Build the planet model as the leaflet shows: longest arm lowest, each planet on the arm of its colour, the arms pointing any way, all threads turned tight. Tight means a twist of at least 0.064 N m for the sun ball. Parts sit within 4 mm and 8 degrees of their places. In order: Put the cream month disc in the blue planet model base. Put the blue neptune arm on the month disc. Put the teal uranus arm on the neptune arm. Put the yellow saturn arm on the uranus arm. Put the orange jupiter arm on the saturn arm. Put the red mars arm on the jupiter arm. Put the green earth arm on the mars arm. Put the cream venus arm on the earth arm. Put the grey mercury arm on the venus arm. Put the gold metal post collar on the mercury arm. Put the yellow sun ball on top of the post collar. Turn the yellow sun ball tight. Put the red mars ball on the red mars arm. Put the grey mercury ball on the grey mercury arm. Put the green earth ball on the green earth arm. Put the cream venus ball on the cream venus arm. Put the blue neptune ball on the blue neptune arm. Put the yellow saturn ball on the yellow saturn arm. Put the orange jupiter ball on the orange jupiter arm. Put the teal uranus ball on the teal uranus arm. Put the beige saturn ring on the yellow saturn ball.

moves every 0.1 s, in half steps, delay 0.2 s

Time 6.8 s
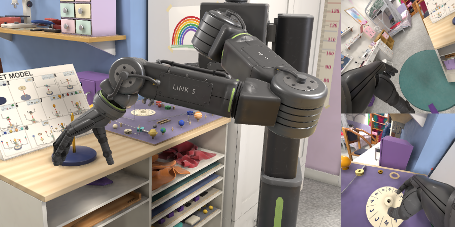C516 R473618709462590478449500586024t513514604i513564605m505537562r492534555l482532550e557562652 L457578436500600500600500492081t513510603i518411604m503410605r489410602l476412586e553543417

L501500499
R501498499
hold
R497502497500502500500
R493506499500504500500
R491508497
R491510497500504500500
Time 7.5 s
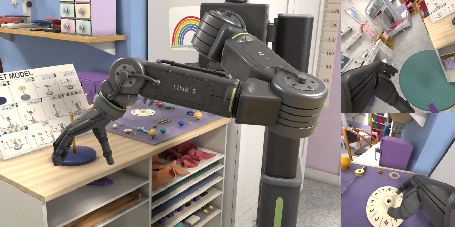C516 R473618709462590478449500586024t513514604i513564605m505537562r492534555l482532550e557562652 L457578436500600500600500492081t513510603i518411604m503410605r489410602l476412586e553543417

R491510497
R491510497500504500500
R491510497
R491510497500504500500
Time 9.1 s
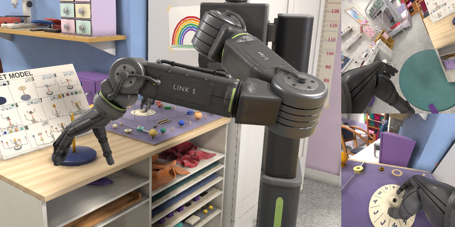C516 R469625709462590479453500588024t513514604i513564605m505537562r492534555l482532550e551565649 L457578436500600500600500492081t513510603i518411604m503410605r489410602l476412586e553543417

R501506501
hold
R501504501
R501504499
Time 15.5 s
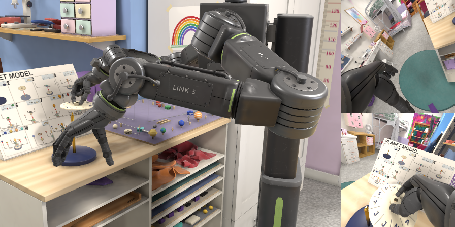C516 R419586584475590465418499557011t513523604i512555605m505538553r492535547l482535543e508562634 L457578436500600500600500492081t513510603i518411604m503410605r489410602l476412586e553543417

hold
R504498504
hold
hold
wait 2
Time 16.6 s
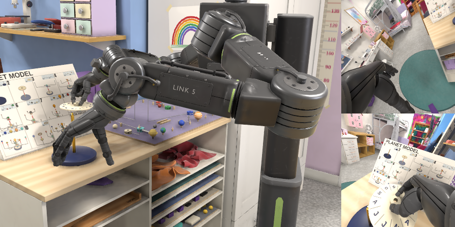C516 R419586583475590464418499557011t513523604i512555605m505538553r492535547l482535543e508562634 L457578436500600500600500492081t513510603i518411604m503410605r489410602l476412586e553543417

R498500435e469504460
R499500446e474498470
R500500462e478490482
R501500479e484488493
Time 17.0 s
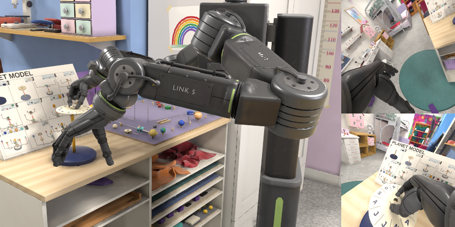C516 R419586572475590465418499557011t513523604i512555605m505538553r492535547l482535543e503564628 L457578435500600500600500492081t513510603i518411604m503410605r489410602l476412586e553543417

R503504491e490488502
R503510497e497494503
R503518500t501515495r499501500l500501500
R503526503
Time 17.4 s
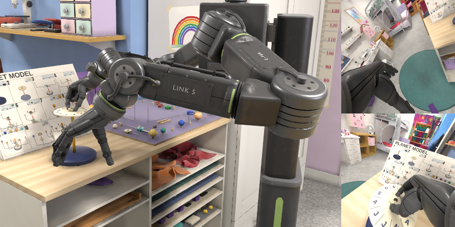C516 R418587568475590465418499557011t513523604i512555605m505538553r492535547l482535543e500562626 L457578436500600500600500492081t513510603i518411604m503410605r489410602l476412586e553543417

R503536503
R503552503
R501570501
R501586501
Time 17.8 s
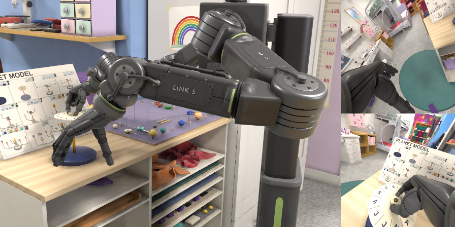C516 R418592568475590465418499557011t512523604i513555605m505538553r491536547l482535543e501563626 L457578435500600500600500492081t513510603i518411604m503410605r489410602l476412586e553543417

R501592501
R503596503
R503594503
R503584503
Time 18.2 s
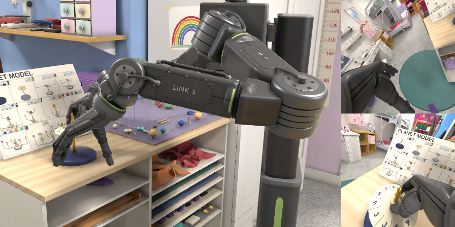C516 R418605568475590465418500557011t512522604i513555605m505538553r491536547l482535543e504568623 L457578436500600500600500492081t513510603i518411604m503410605r489410602l476412586e553543417

R503570503
R503554503
R503536503
R503520503
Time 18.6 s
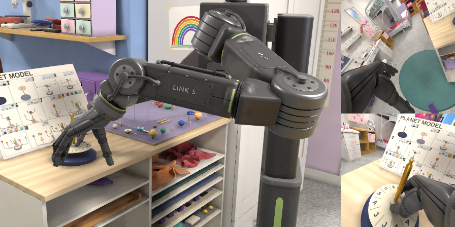C516 R418619568475590464418499557011t512522604i513555605m505538553r491536547l482535543e507573620 L457578435500600500600500492081t513510603i518411604m503410605r489410602l476412586e553543417

hold
R501502501
hold
hold
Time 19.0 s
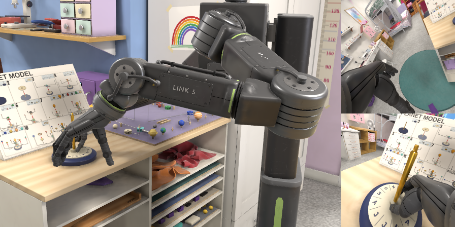C516 R418623569475590465418499557011t512522604i513555605m505538553r491536547l482535543e508574619 L457578435500600500600500492081t513510603i518411604m503410605r489410602l476412586e553543417

hold
Re511516488
R501498501e525534471
Re537548455
Re541552445
Re542550438
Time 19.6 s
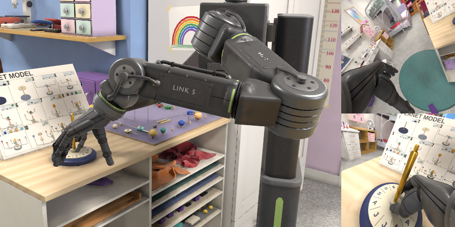C516 R418623568475590464418500557011t512522604i513555605m505538553r491536547l482535543e511578615 L457578436500600500600500492081t513510603i518411604m503410605r489410602l476412586e553543417

Re534540444
hold
hold
hold
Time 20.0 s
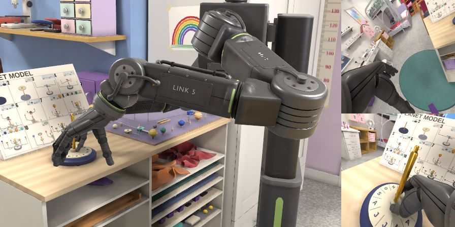C516 R418622568475590464417500556011t512522604i513555605m505538553r491536547l482535543e515584608 L457578435500600500600500492081t513510603i518411604m503410605r489410602l476412586e553543417

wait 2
Rt501510498i502491498
Rt500502500i500498500
Rt500499500i500501500
Rt500499500i500501500
Rt500499500i500502500
Ri500501500
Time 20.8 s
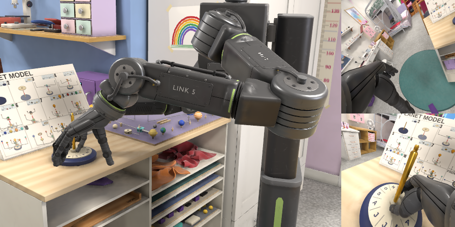C516 R418623568475590464418499557014t512521604i513556605m505538553r491536547l482535543e517586606 L457578436500600500600500492081t513510603i518411604m503410605r489410602l476412586e553543417

R504496504t500496500i500503500
R509486511500504500500t500494500i500505500m500499504r500498502l500499503
R519476526499508501500i500505500m500499506r501498503
R537470551497514500500t501498500m500499506r500499505l500499503
R556472575497518500500i500502500m500500505r500500504
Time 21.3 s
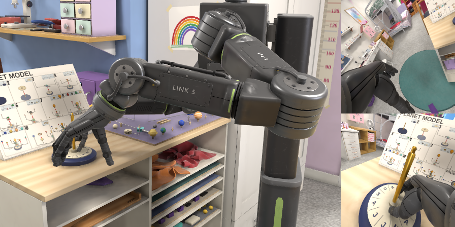C516 R419621569475590465418499558020t512516604i513561605m505537555r491535548l481535544e517586606 L457578436500600500600500492081t513510603i518411604m503410605r489410602l476412586e553543417

R572476596497520500500m500500504l501498503
R579478608497522500500r500500502
R585480617499522499500r500500502e587494574
R587482618497522497500l500500502e588486575
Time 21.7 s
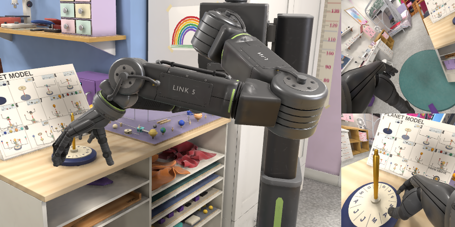C516 R427617581471589466424500565022t513515604i513563605m505536562r491534553l482533548e525587613 L457578436500600500600500492081t513510603i518411604m503410605r489410602l476412586e553543417

R589482618497522497500r500500502e591478575
R591480616499522499500e594472572
R594478616499524499500e597466570
R595478615499524499500e597458567
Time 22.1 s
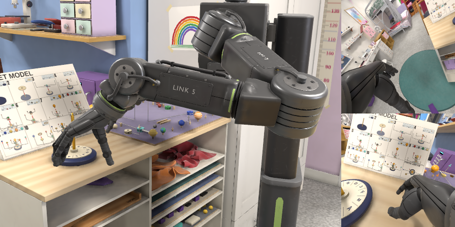C516 R441614600467589468433502574022t513515604i513563605m505536562r491534555l482533550e539586625 L457578436500600500600500492081t513510603i518411604m503410605r489410602l476412586e553543417

R595478612499524499500e596448564
R595478612500524497500
R596480611501524499500
R596482611501524499500t500497500i500503500
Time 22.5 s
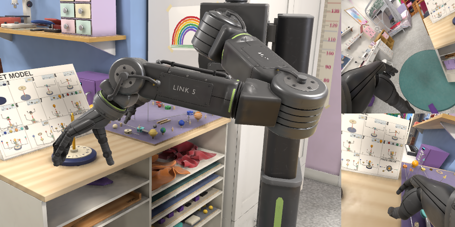C516 R456611619464589472444503582022t513515604i513563605m505536562r491534556l482533550e555580636 L457578436500600500600500492081t513510603i518411604m503410605r489410602l476412586e553543417

R598484609503524500500
R598488609503524500500
R598492609503524500500
R599498611503524500500e592426505
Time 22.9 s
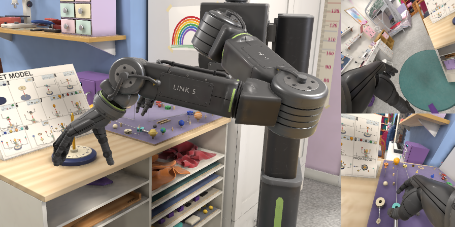C516 R472608637460589477455503589026t513513604i513566605m505536562r491534556l482533550e572568644 L457578436500600500600500492081t513510603i518411604m503410605r489410602l476412586e553543417

R599504611503524500500e587440489
R598508612504524501500e583454477
R596512613504524501500
R595514615504524501500e565492454
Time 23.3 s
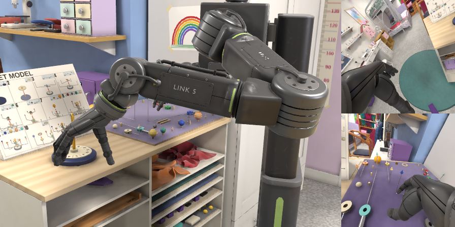C516 R488607654457589483467502594026t513513604i513566605m505536562r491534556l482533550e587556645 L457578436500600500600500492081t513510603i518411604m503410605r489410602l476412586e553543417

R594516616503524500500e555510448
R594520619504524498500e542522447
R591522619503524497500e528528453
R589526618503524497500e516520468
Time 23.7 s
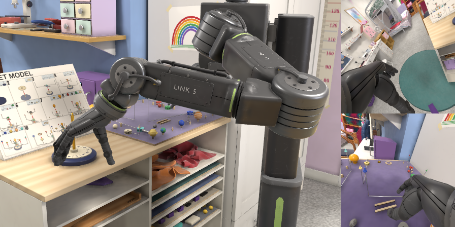C516 R504610675455589491480500598026t513512604i513566605m505536562r491534556l482533550e600554637 L457578436500600500600500492081t513510603i518411604m503410605r489410602l476412586e553543417

R587528618501522499500e507508487
R582528614501520499500e498508496
R573526603501516499500e493508502
R559522586501514499500
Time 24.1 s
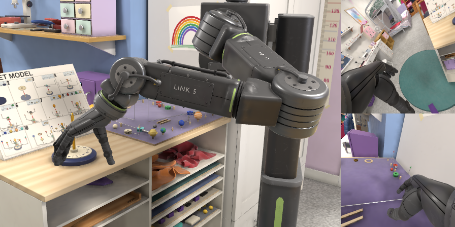C516 R516614692455589496491500600026t513512604i513566605m505536562r491534556l482533550e602555634 L457578436500600500600500492081t513510603i518411604m503410605r489410602l476412586e553543417

R543516563
R528510540501506499500
R515504522
hold
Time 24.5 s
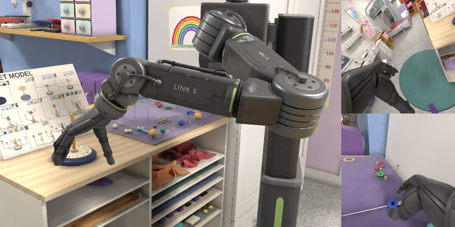C516 R526617705455589499497500600026t513512604i513566605m505536562r491534556l482533550e600556635 L457578436500600500600500492081t513510603i518411604m503410605r489410602l476412586e553543417

hold
hold
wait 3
R497502497
hold
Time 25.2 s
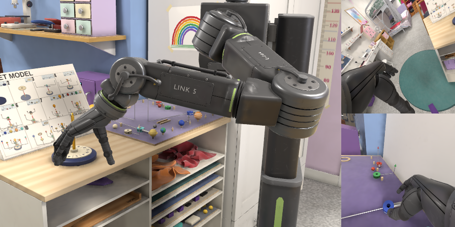C516 R527617707456590500498500600026t513512604i513566605m505536562r491534556l482533550e600555636 L457578436500600500600500492081t513510603i518411604m503410605r489410602l476412586e553543417

hold
hold
hold
R497510497
R491522497
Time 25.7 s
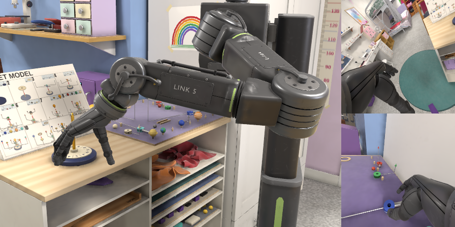C516 R527618707456590500498500600026t513512604i513566605m505536562r491534556l482533550e600556635 L457578436500600500600500492081t513510603i518411604m503410605r489410602l476412586e553543417

R487534496
R484542496t500503500i500497500
R489538497t500506500i500495500
R491532497t500505500
